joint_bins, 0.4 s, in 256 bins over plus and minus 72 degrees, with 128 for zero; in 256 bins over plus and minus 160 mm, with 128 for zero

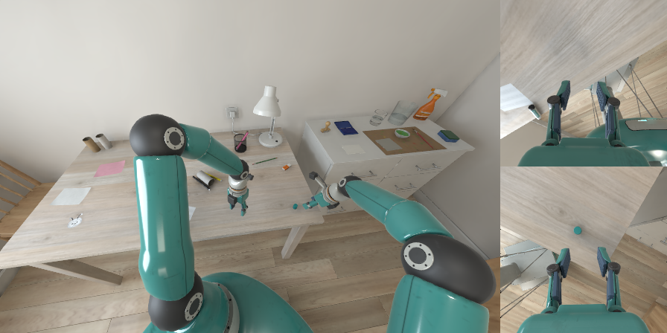R joints -19 60 75 0 39 -57, 590 66 105, 10 38 -92, 96 -27 0, 48. L joints 15 24 123 -33 39 18, 376 304 98, -11 -1 -99, 7 -100 0, 46. Torso joints 524. Camera 124 48 751, 54 41 -73, 60 -80 0

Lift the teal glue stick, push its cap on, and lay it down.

123 134 124 127 126 133 126 155 114 139 126 129 104 123 128
